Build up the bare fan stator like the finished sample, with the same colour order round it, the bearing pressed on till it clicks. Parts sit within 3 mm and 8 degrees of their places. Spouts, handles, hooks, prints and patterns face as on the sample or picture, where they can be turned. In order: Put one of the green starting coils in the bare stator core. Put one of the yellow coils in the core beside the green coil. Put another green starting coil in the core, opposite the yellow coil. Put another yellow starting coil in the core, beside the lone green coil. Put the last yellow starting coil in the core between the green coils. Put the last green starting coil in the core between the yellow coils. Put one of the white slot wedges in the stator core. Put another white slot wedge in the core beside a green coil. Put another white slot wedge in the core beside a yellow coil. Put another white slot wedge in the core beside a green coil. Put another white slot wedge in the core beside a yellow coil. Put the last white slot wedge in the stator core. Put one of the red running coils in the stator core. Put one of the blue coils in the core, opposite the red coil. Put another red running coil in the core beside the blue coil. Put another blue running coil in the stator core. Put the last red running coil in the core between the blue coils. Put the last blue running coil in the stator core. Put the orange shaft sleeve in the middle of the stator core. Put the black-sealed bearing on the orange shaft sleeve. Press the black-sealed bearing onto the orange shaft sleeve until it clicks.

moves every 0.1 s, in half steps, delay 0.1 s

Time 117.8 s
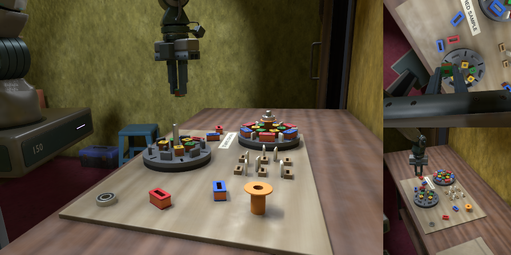C515 R491524419500600500577500436020e424408408

R474508421500514500500
R474516424500514500500
R478526431499512501500
R483534442499510501500
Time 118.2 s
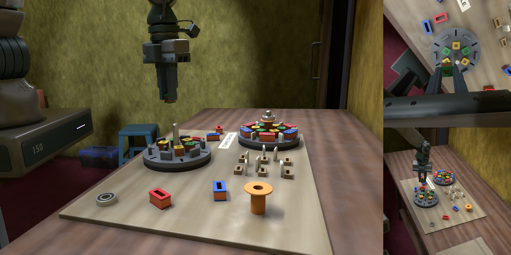C515 R486526403500600500571500429020e422408404

R488538460500508500500
R491540475499506499500
R495540488
R500542497
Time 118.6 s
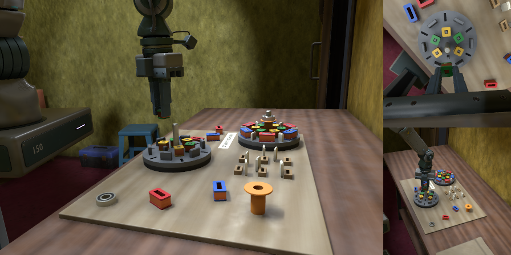C515 R483534396500600500567500426020e426410401

R500540500
R500540500
R500534500
R500530500
